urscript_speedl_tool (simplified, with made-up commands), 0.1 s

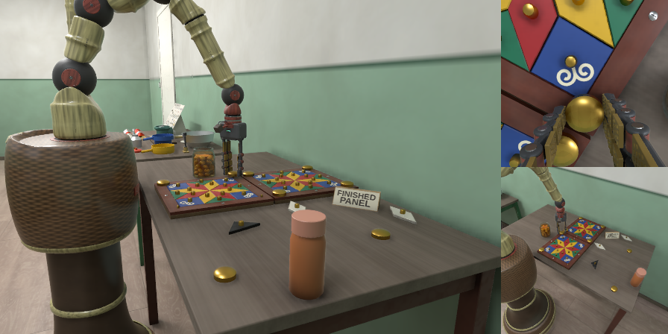R -65 321 1315, 0 100 0, -81 0 58, 42. Base. Camera 371, 0 23 97, 100 0 0

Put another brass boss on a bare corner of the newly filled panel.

speedl(in_tool([-0.002, 0.010, 0.014, 0.00, 0.00, 0.00]), a=5)
rq_move(191)
set_base([0.000, 0.000, 0.00])
